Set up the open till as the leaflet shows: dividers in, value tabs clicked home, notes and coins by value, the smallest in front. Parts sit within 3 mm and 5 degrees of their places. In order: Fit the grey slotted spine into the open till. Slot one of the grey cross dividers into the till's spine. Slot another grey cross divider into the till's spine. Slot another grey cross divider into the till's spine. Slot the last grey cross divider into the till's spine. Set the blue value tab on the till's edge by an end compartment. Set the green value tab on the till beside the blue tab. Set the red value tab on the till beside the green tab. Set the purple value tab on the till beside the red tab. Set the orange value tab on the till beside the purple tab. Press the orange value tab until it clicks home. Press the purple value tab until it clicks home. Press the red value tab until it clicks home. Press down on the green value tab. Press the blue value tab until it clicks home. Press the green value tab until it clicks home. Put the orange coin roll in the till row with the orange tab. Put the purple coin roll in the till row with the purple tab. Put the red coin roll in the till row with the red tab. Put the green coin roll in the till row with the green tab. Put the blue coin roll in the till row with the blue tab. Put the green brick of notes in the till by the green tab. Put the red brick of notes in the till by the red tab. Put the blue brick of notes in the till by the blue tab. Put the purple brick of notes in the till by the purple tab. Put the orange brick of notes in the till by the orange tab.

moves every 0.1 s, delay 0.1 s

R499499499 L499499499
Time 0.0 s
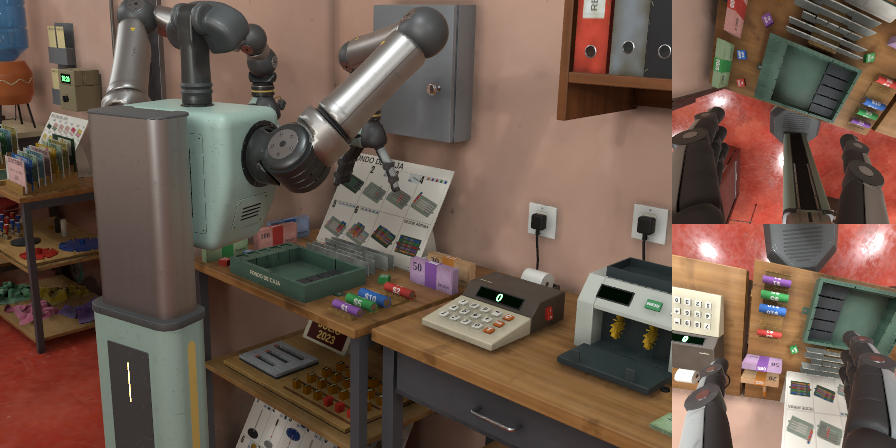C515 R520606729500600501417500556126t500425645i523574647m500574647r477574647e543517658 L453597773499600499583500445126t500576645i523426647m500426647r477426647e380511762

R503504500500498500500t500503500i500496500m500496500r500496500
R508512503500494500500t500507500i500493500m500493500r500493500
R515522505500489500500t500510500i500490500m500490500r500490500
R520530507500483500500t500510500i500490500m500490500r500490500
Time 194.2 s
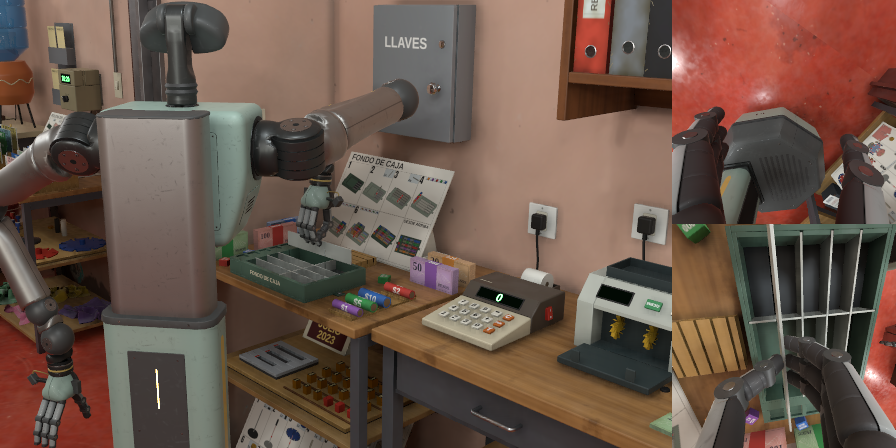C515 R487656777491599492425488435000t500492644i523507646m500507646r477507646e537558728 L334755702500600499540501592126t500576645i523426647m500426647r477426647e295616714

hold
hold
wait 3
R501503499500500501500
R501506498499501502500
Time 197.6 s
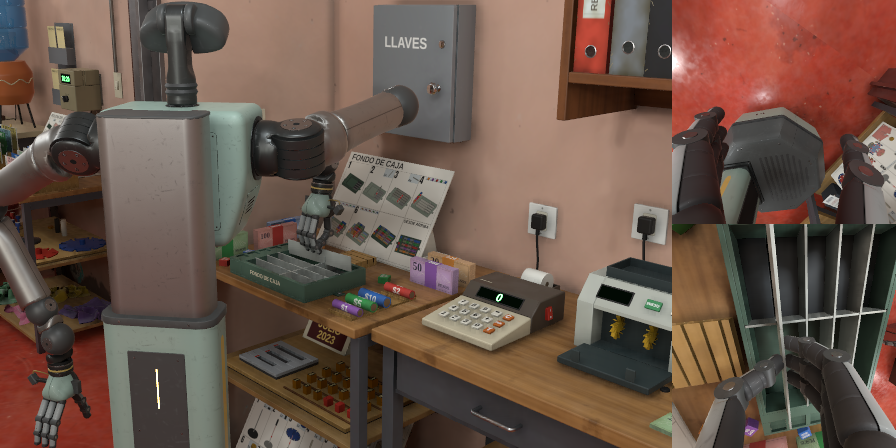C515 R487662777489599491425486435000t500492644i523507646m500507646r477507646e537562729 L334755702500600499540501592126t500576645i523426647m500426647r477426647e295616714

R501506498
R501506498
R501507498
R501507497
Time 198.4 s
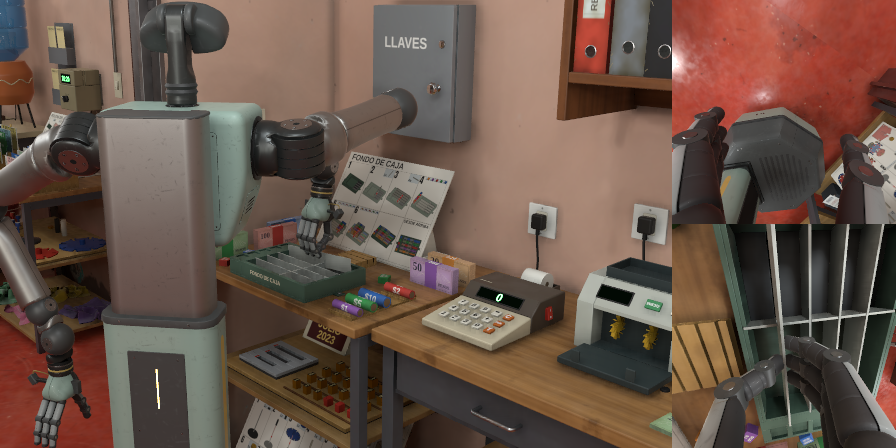C515 R487664777489599491425486435000t500492644i523507646m500507646r477507646e537563730 L334755702500600499540501592126t500576645i523426647m500426647r477426647e295616714

hold
hold
R503500497
R505500497
R505500498
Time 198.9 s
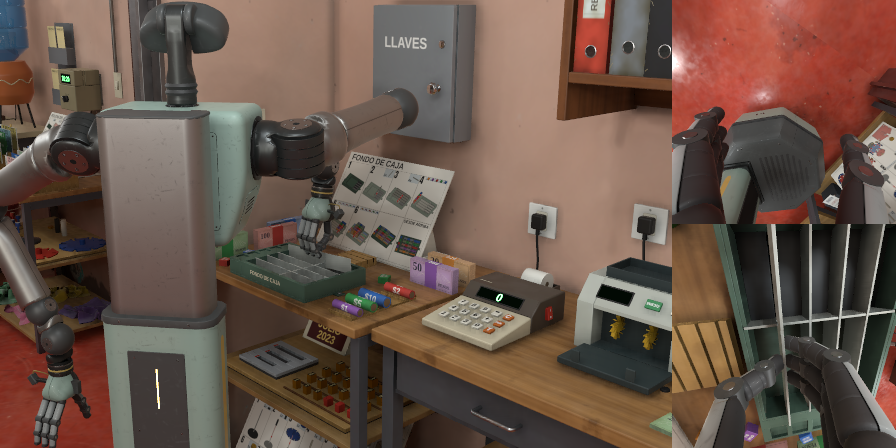C515 R487664777489599491425486435000t500492644i523507646m500507646r477507646e537563729 L334755702500600499540501592126t500576645i523426647m500426647r477426647e295616714

R504501498t500523487i500485493m500485493
R502501497
R500501497
R499501496
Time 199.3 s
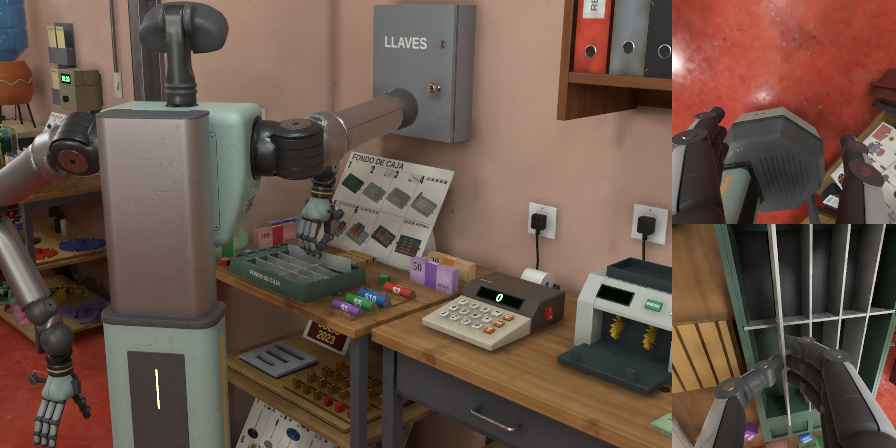C515 R487664777489599491425486435000t500492644i523507646m500507646r477507646e537564729 L333755702500600499540501592126t500576645i523426647m500426647r477426647e295616714

R498500495
R500500494500499500500
R501500494
R502500495
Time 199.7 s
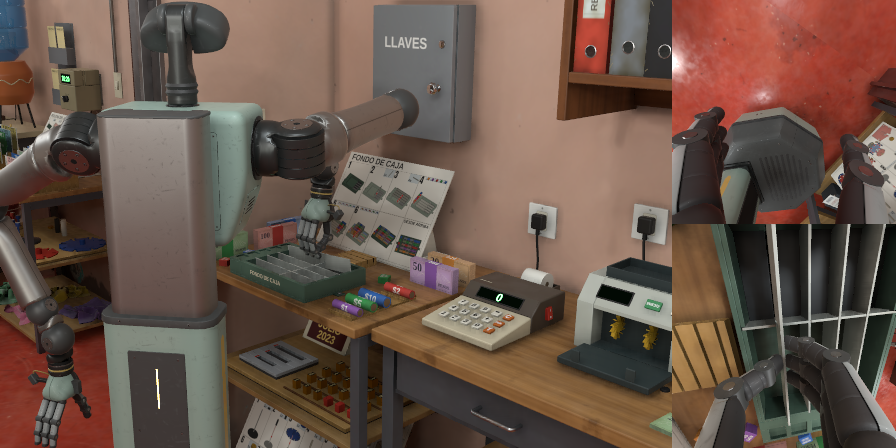C515 R487664777489599491425486435000t500492644i523506646m500506646r477507646e537564729 L334755702500600499540501592126t500576645i523426647m500426647r477426647e295616714

R503501497
R503501497500500500500
hold
hold
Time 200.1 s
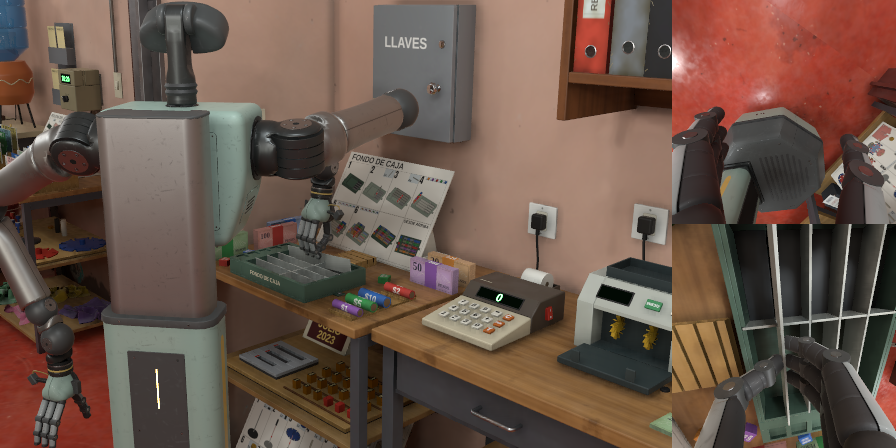C515 R487665777489599492425486435000t500492644i523507646m500507646r477507646e537564729 L333755702500600499540501592126t500576645i523426647m500426647r477426647e295616714

hold
R502503497
R502505497
R503506497
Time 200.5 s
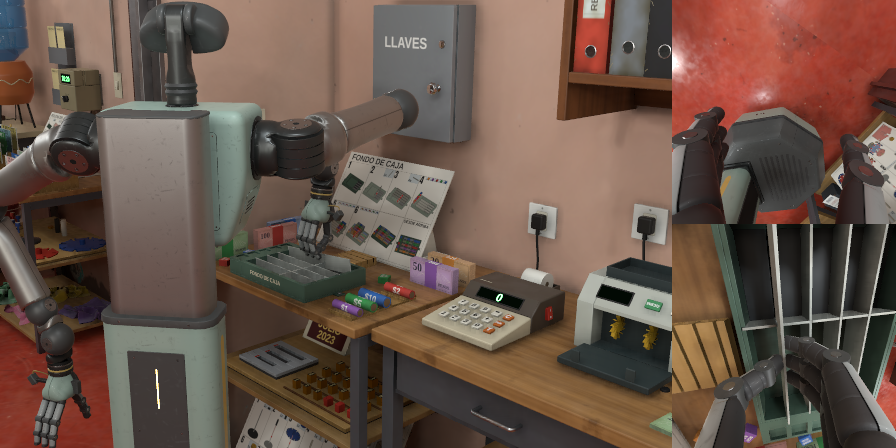C515 R487665777489599492425486435000t500492644i523506646m500507646r477507646e537564729 L333755702500600499540501592126t500576645i523426647m500426647r477426647e295616714

R503507497
R501499499
R502499497
hold
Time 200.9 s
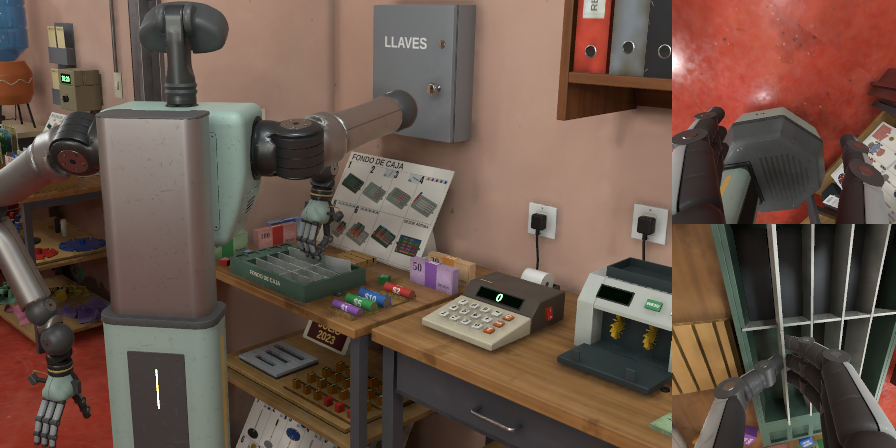C515 R487666777489599491425486435000t500492644i523507646m500507646r477507646e537565730 L334755702500600499540501592126t500576645i523426647m500426647r477426647e295616714

hold
hold
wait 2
R500501495
R499501494499500500500
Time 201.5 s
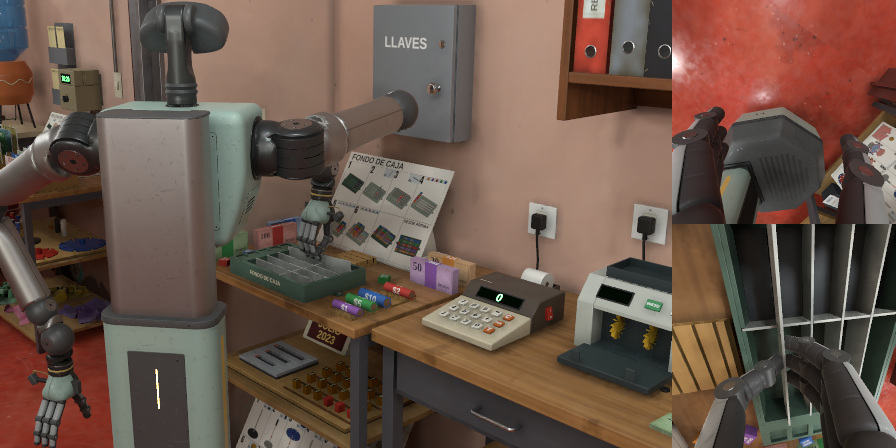C515 R487666777489599492425486435000t500492644i523507646m500507646r477507646e537565730 L334755702500600499540501592126t500576645i523426647m500426647r477426647e295616714

hold
R500501494
R502501494
R504502496
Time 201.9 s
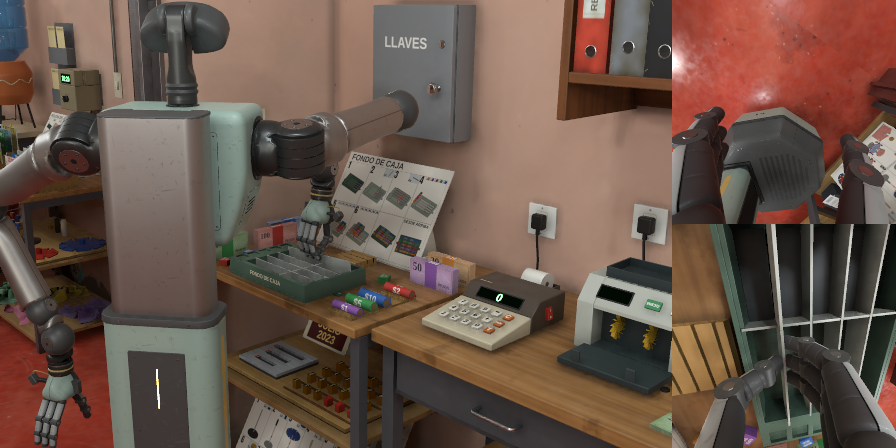C515 R487666777489599491425486435000t500492644i523506646m500506646r477507646e537564730 L334755702500600499540501592126t500576645i523426647m500426647r477426647e295616714

R506502497
R507502498
R506502499i500485492
R504502499
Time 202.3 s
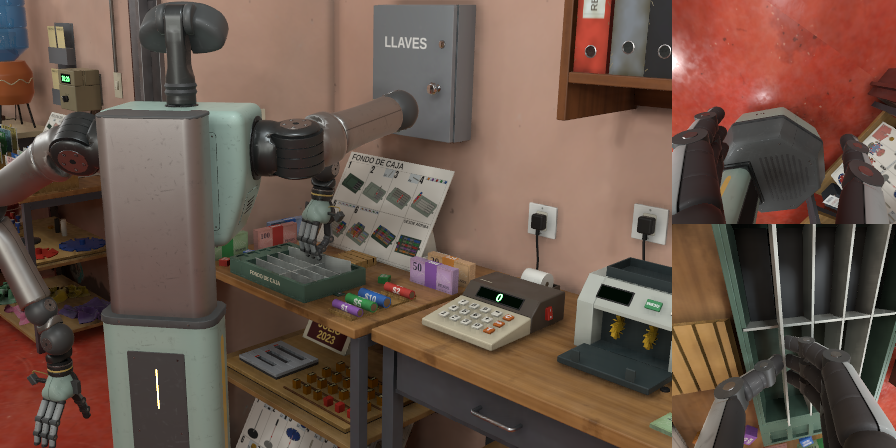C515 R487666777489599491426486435000t500492644i523507647m500507646r477507646e537565729 L333755702500600499540501592126t500576645i523426647m500426647r477426647e295616714

R503502497
R502503496
R502503495
hold
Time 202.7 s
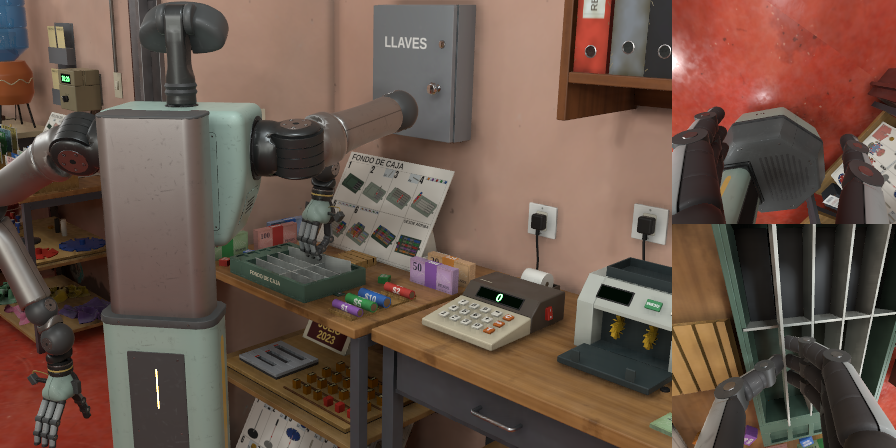C515 R487666777489599491425485435000t500492644i523507646m500507646r477507646e537565730 L334755702500600499540501592126t500576645i523426647m500426647r477426647e295616714

hold
R503503496
R503505496
R503507496
R501499499500500500500
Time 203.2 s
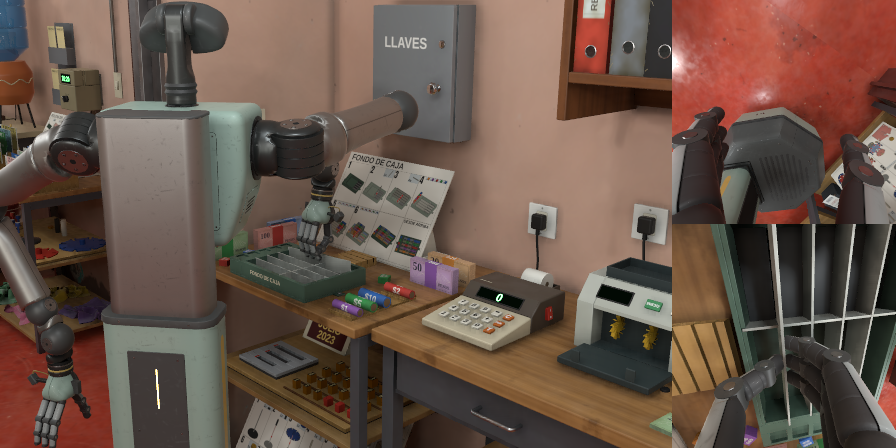C515 R487666777489599491425486435000t500492644i523507646m500507646r477507646e537565730 L334755702500600499540501592126t500576645i523426647m500426647r477426647e295616714

hold
hold
hold
hold
hold
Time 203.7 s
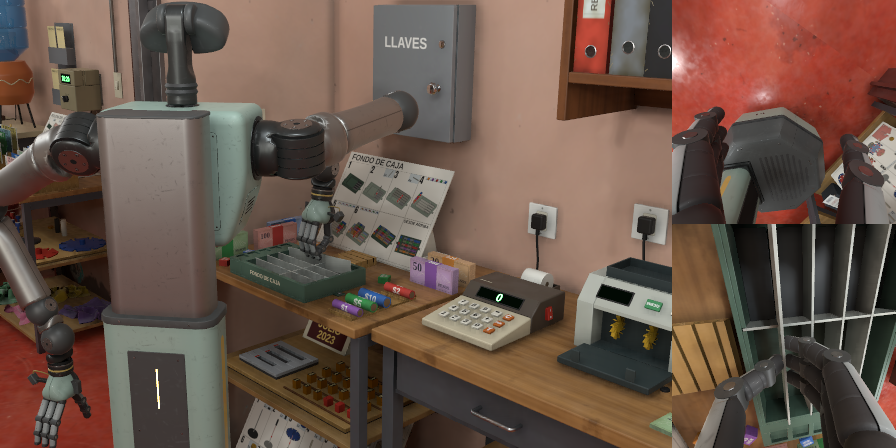C515 R487666777489599491425486435000t500492644i523507646m500507646r477507646e537565730 L334755702500600499540501592126t500576645i523426647m500426647r477426647e295616714

R504500499
R505500500
R505500501
R504501501
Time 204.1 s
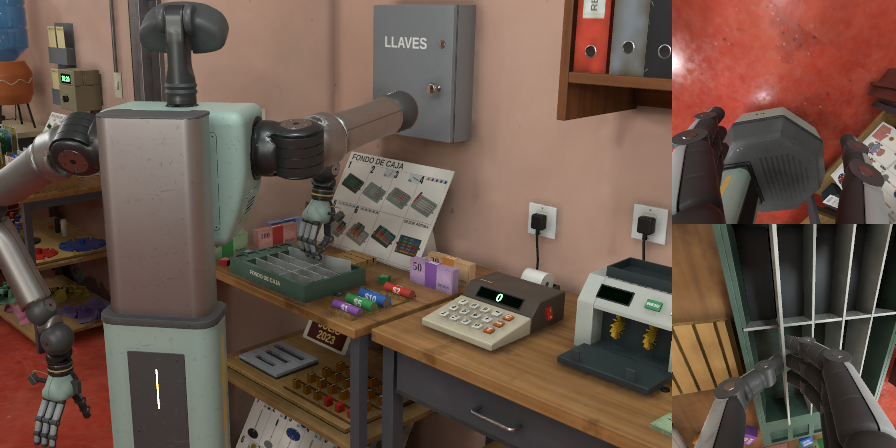C515 R487666777489599491426485435000t500493644i523507646m500507646r477507646e537565730 L333755702500600499540501592126t500576645i523426647m500426647r477426647e295616714

R501501500
R499500498
R497501497
R496501495
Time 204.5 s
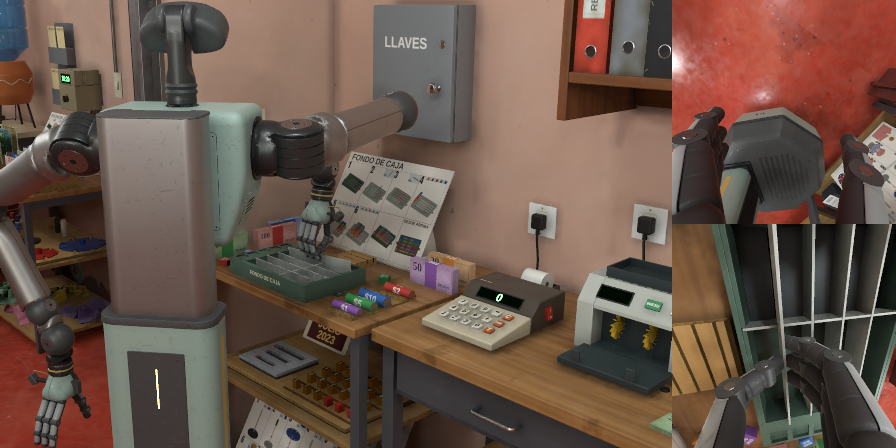C515 R487666777489599491425486435000t500493644i523507646m500507646r477507646e537565730 L334755702500600499540501592126t500576645i523426647m500426647r477426647e295616714

R497500495
R499501495
R500501496
R502502498
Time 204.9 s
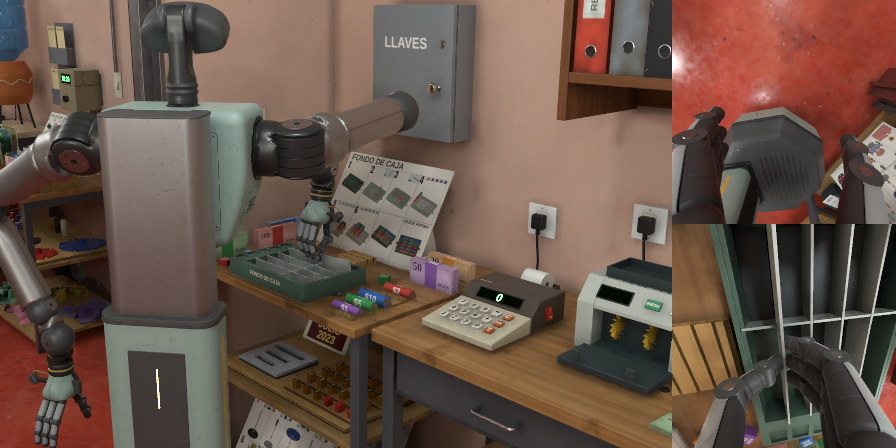C515 R487666777489599492425486435000t500492644i523506646m500506646r477507646e537565730 L334755702500600499540501592126t500576645i523426647m500426647r477426647e295616714

R502502499
hold
hold
hold
R501502498
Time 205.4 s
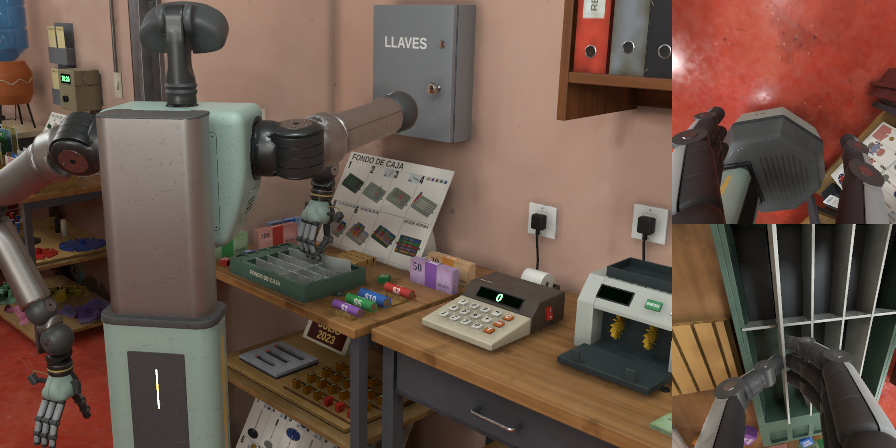C515 R487666777489599491425486435000t500492644i523507646m500507646r477507646e537565730 L333755702500600499540501592126t500576645i523426647m500426647r477426647e295616714

R501505498
R501507498
R501499499
hold
hold
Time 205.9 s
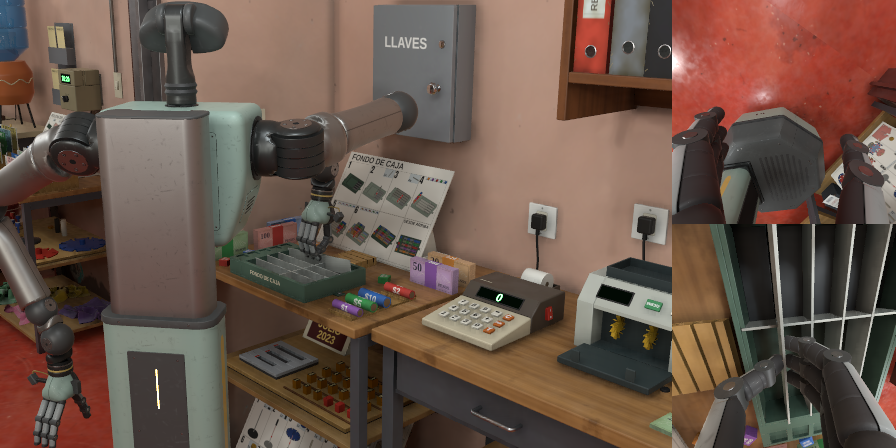C515 R487666777489599491425486435000t500492644i523507646m500507646r477507646e537565730 L334755702500600499540501592126t500576645i523426647m500426647r477426647e295616714

R501500498
hold
hold
R501495498
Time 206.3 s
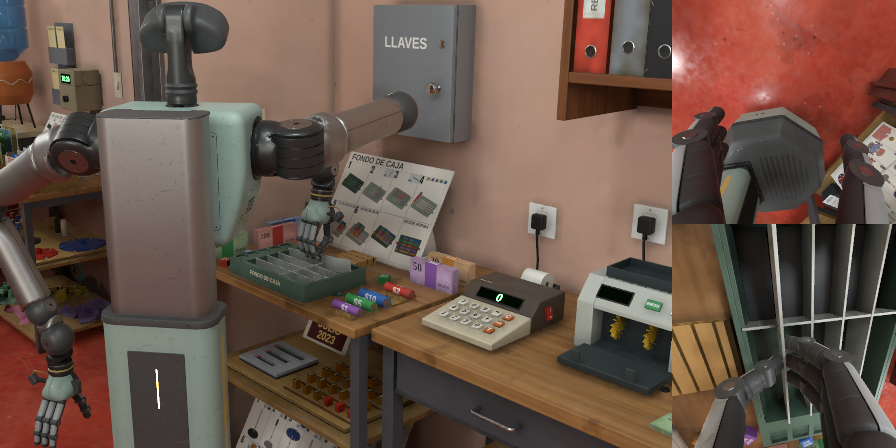C515 R487666777489599491425486435000t500492644i523507646m500507646r477507646e537565730 L334755702500600499540501592126t500576645i523426647m500426647r477426647e295616714

R501491498
R501488498
R501488498
R501488499
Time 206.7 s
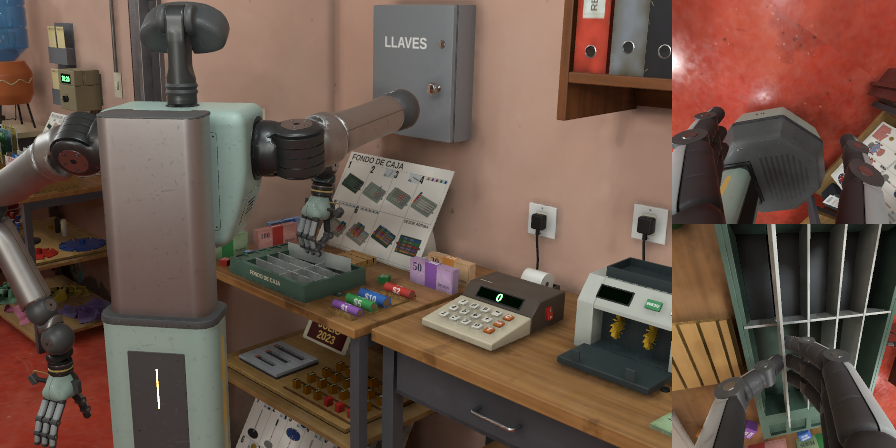C515 R487662777489599491425486435000t500492644i523507646m500507646r477507646e538564729 L334754702500600499540501592126t500576645i523426647m500426647r477426647e295616714

R501488499
R500488499
R500489499
R500493500
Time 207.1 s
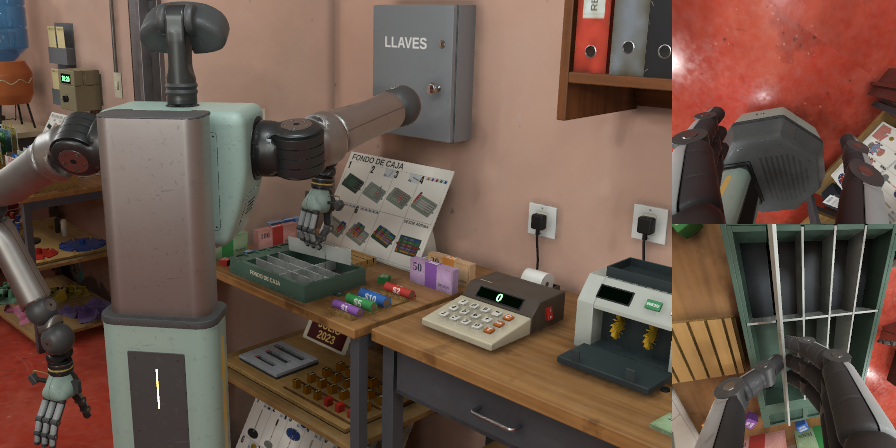C515 R487658777489599491425486435000t500492644i523507646m500507646r477507646e538562728 L334754702500600499540501592126t500576645i523426647m500426647r477426647e295616714

hold
hold
hold
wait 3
R501503499501500502500
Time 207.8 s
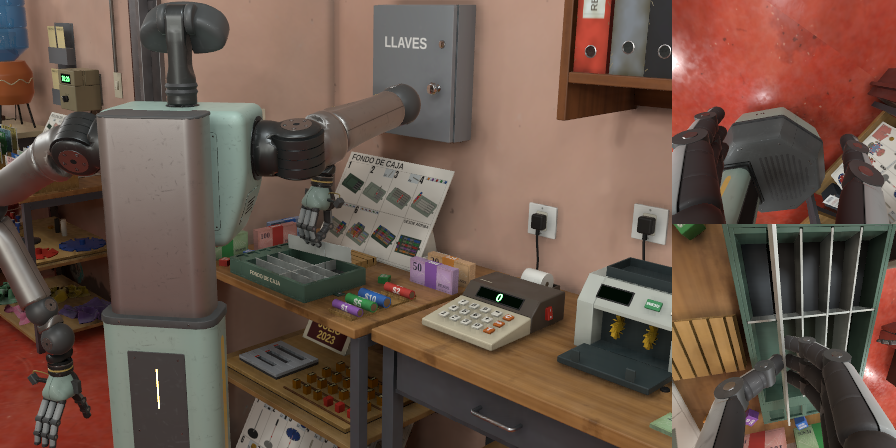C515 R487657777489599491425486435000t500492644i523507646m500507646r477507646e538561728 L334754702500600499540501592126t500576645i523426647m500426647r477426647e295616714

R501506499503500505500
R501506498
R500504497
R500502500t500522487i500484492m500484492r500488495
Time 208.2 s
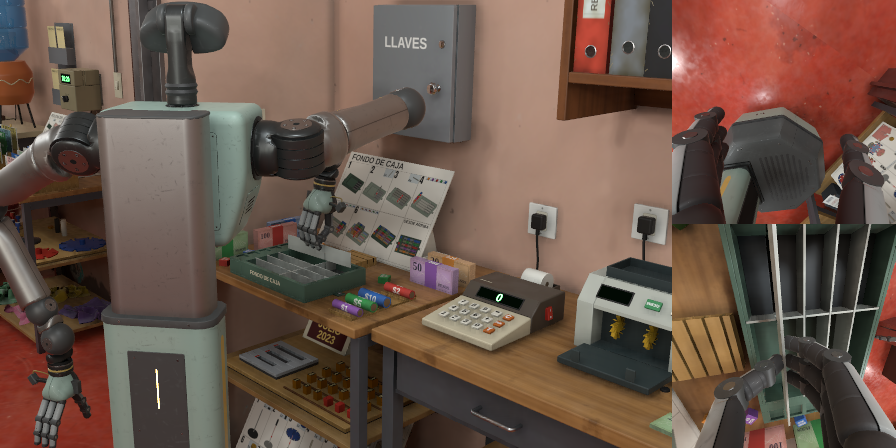C515 R487659777485599494426484435000t500492644i523507646m500507646r477507646e541563726 L334754702500600499540501592126t500576645i523426647m500426647r477426647e295616714

R502501502
hold
R502500498
R501500497
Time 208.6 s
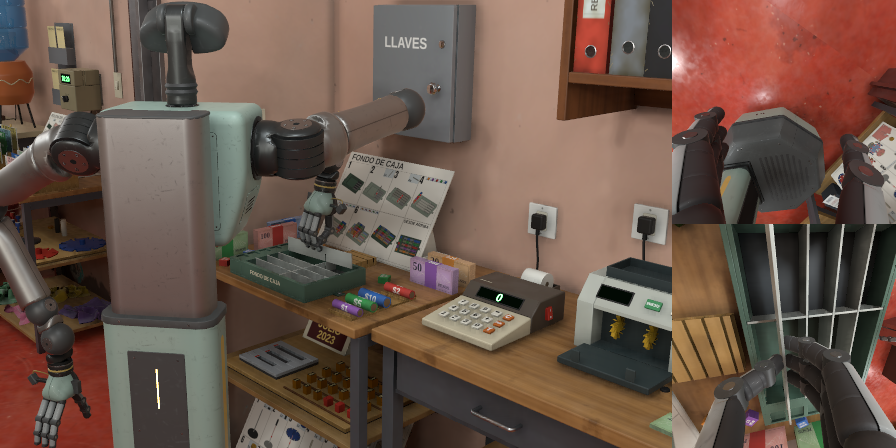C515 R487660777485599494426484435000t500492644i523506646m500507646r477507646e541563726 L334755702500600499540501592126t500576645i523426647m500426647r477426647e295616714

R498500496
R497500497
R497500498
R499500500
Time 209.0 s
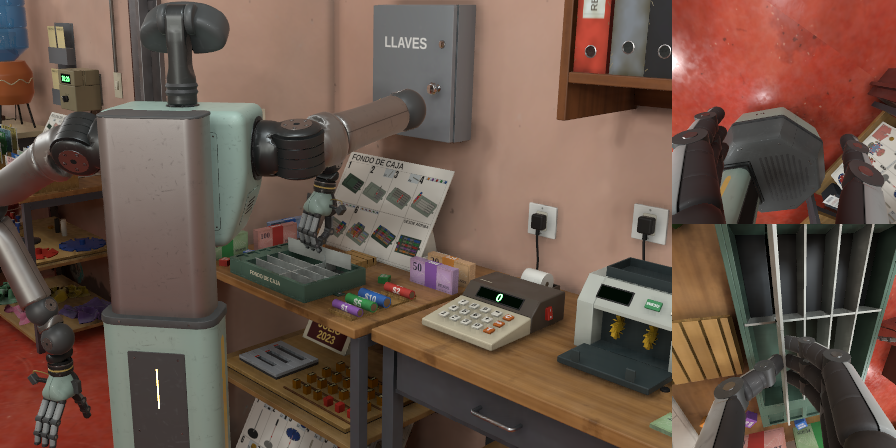C515 R487660776485599494426484435000t500492644i523507646m500507646r477507646e541564726 L334754702500600499540501592126t500576645i523426647m500426647r477426647e295616714

R501500501
R503501502
R503501501
R502500499
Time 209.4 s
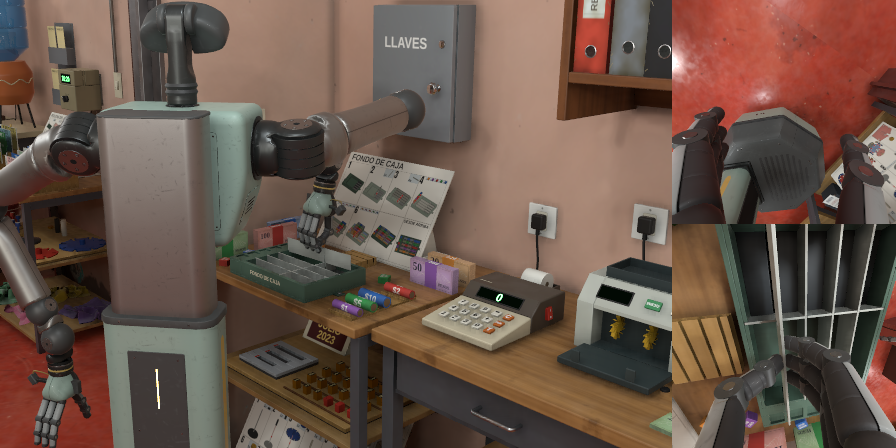C515 R487660777485599494426484435000t500492644i523506646m500507646r477507646e541564726 L334755702500600499540501592126t500576645i523426647m500426647r477426647e295616714

R501500497
R500500497
R499500498
hold
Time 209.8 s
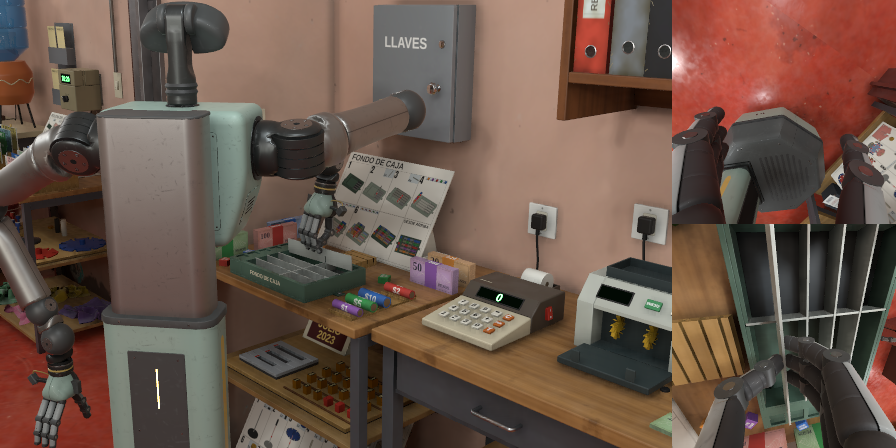C515 R487661777485599494426484435000t500492644i523506646m500507646r477507647e541564726 L334755702500600499540501592126t500576645i523426647m500426647r477426647e295616714

hold
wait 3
R500501499
R500503499
R501504499
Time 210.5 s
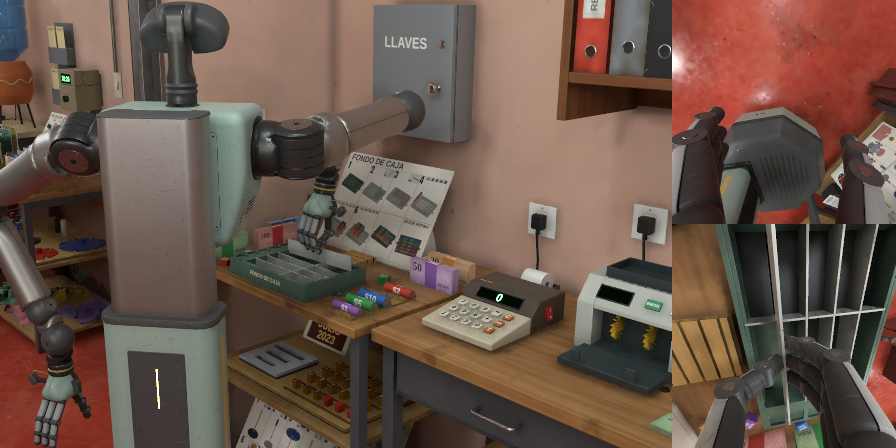C515 R487661777485599494426484435000t500492644i523506646m500507646r477507647e541564726 L334755702500600499540501592126t500576645i523426647m500426647r477426647e295616714

R501505499
R501505499
R500505499
R500505499
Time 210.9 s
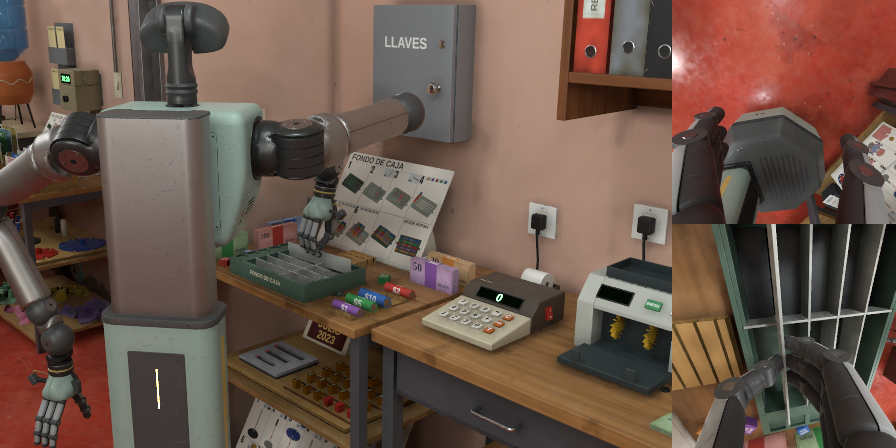C515 R487664777485599494426484435000t500492644i523506646m500507646r477507647e541566727 L334755702500600499540501592126t500576645i523426647m500426647r477426647e295616714

R501505499
R501505499
R500505499r500487494
R500505499
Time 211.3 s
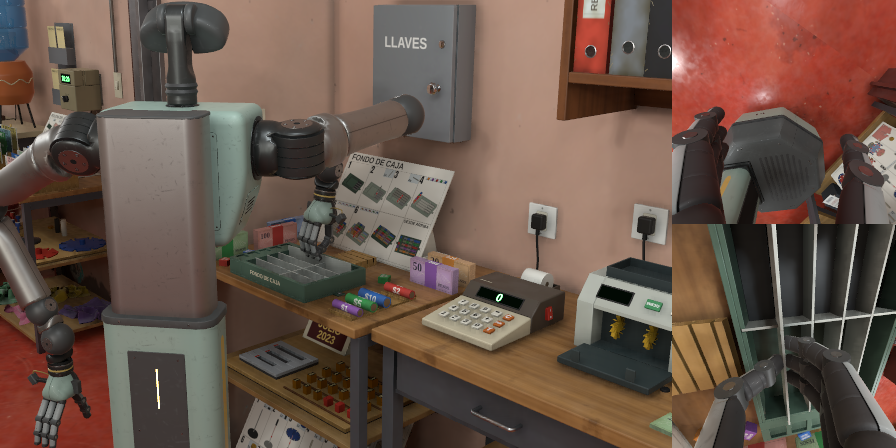C515 R487666777485599493426484435000t500492644i523506646m500507646r477507647e540567727 L334755702500600499540501592126t500576645i523426647m500426647r477426647e295616714

R501505499501500501500
R501505499
R501504499e497499502
R500503499
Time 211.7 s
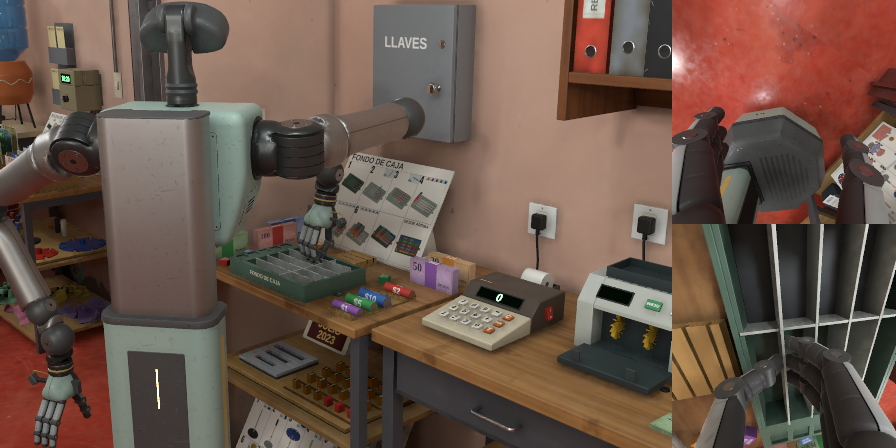C515 R487669777484599494426484435000t500492644i523506646m500507646r477507647e541569727 L334755702500600499540501592126t500576645i523426647m500426647r477426647e295616714

hold
hold
hold
hold
Rt500512494i500492496m500492496r500493497
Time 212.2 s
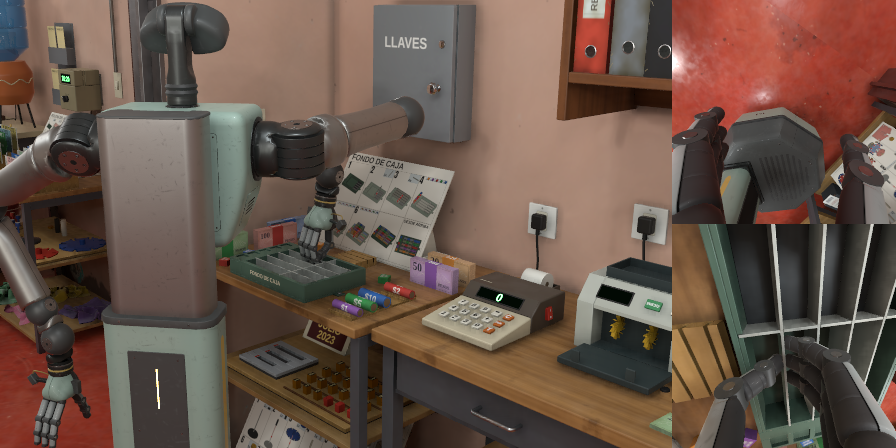C515 R487670777484599494426484435000t500492644i523506646m500507646r477507646e540568727 L334754702500600499540501592126t500576645i523426647m500426647r477426647e295616714

Rt500500499i500499500m500499500r500499500
Rt500499500i500501500m500501500r500501500
hold
Rt500500499i500501500m500501500r500501500
Rm500501500r500501500
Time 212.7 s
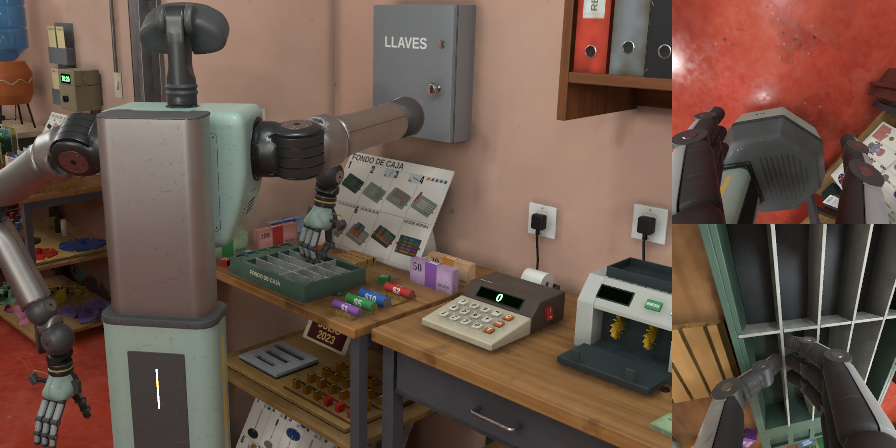C515 R487670777484599494426484434000t500490644i523508647m500508647r477508647e540568727 L334755702500600499540501592126t500576645i523426647m500426647r477426647e295616714

Rt500499500i500502500m500502500r500502500
Rt500499500
Rt500499500
hold
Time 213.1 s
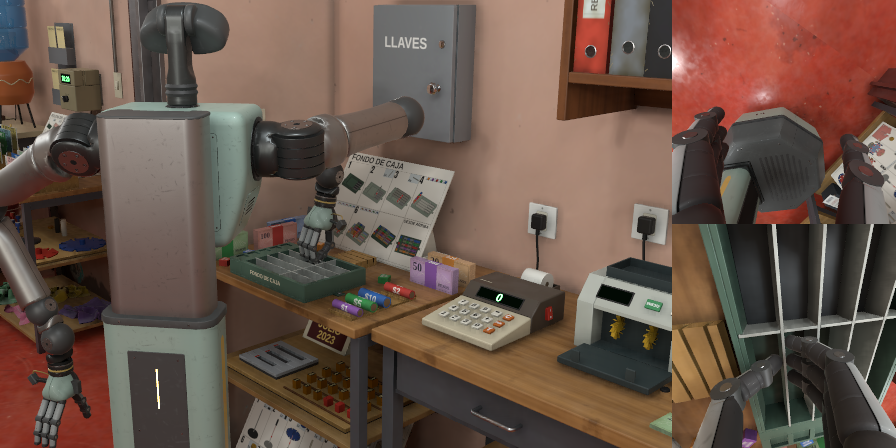C515 R487670777484599494426484434003t500489644i523510647m500510647r477510647e540568727 L334755702500600499540501592126t500576645i523426647m500426647r477426647e295616714

Ri500501500m500501500r500501500
Rt500499501
hold
R500495500t500496501i500504500m500504500r500504500
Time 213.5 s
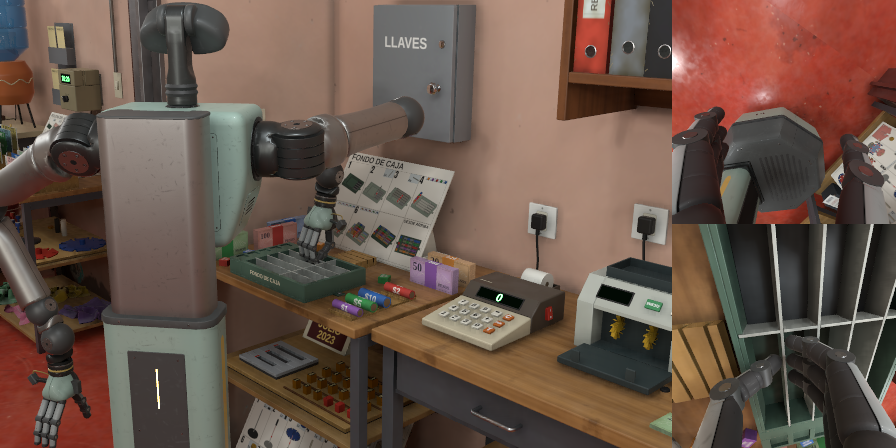C515 R487670777484599494426484434005t500488644i523511647m500511647r477511647e540568727 L334755702500600499540501592126t500576645i523426647m500426647r477426647e295616714

R499486500t500493500i500507500m500507500r500507500
R490481507501500499500t500490500i500510500m500510500r500510500
R476482519t500488500i500511500m500511500r500511500
R463487529502499498500t500488500i500511500m500511500r500511500
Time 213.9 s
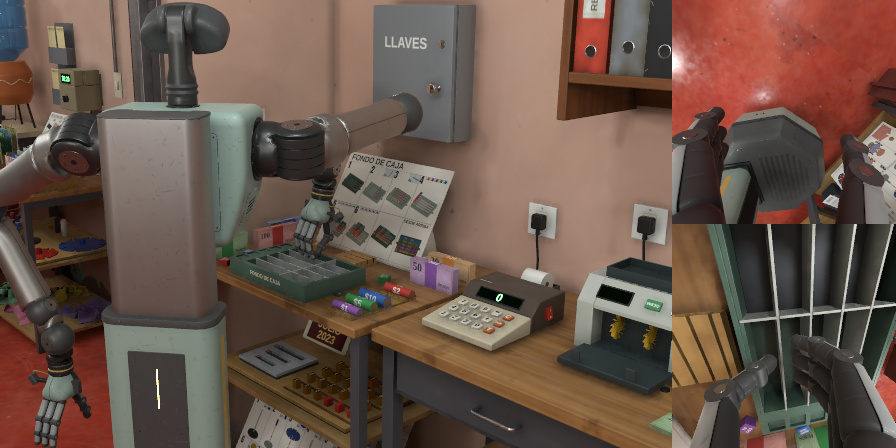C515 R485665778484599495426485434016t500483645i523517647m500517647r477517647e539566728 L334754702500600499540501592126t500576645i523426647m500426647r477426647e295616714

R455493534504498497500
R452497537505497497500
R451498538505497497500
R452500537505498497500e441500524
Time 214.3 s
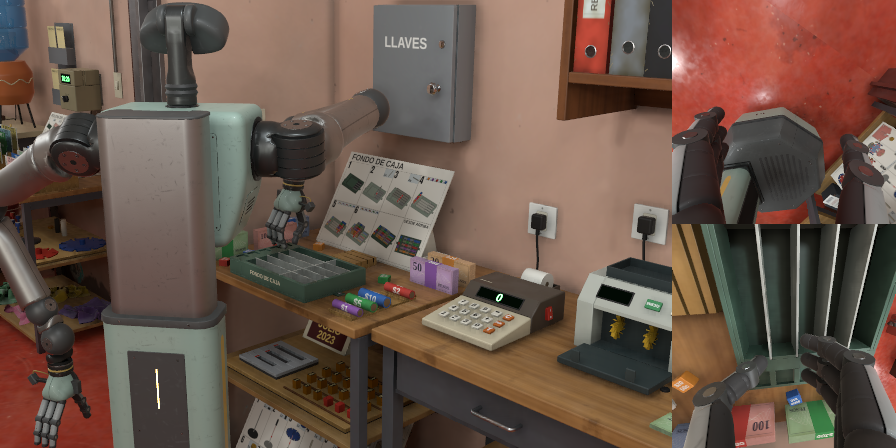C515 R464661795488599499428491431038t500471645i523527647m500527647r477527647e521565741 L334755702500600499540501592126t500576645i523426647m500426647r477426647e295616714

R452503536505498497500
R456507534505498498500
R462514529504498499500
R474515521503499499500
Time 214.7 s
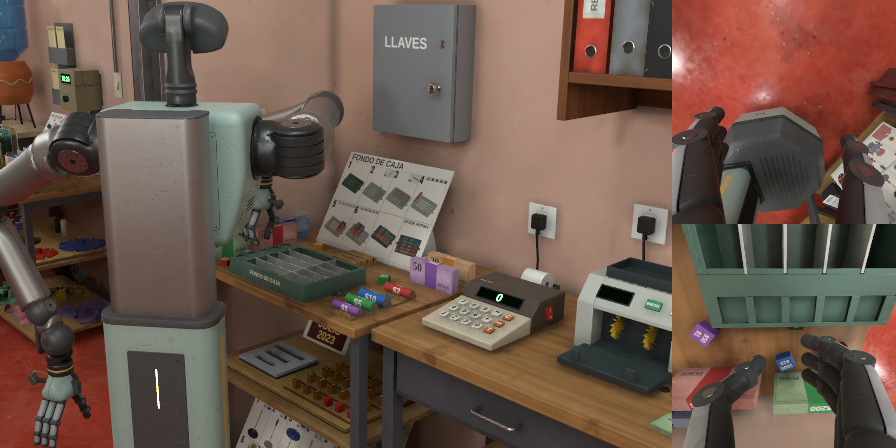C515 R444664811492600505430498429039t500471645i523528647m500528647r477528647e494567750 L334755702500600499540501592126t500576645i523426647m500426647r477426647e295616714

R489515510
R498510502502500500500
R502504499
hold
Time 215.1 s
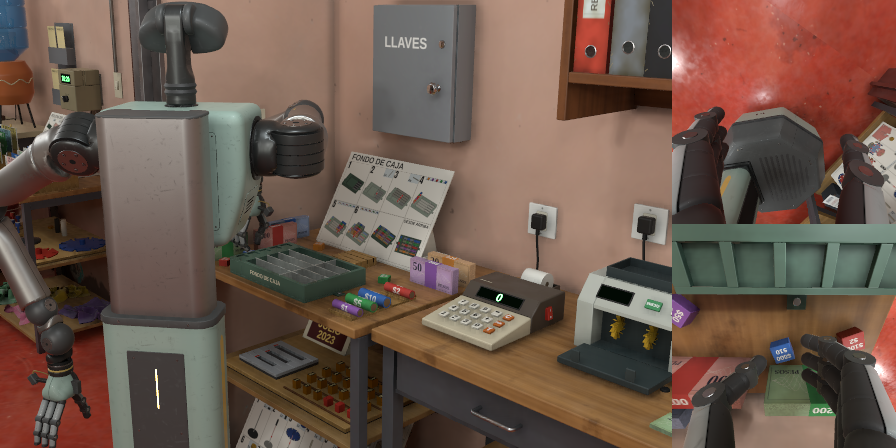C515 R438670816493600507430500428039t500471645i523528647m500528647r477528647e482573751 L334755702500600499540501592126t500576645i523426647m500426647r477426647e295616714

hold
hold
hold
hold
hold
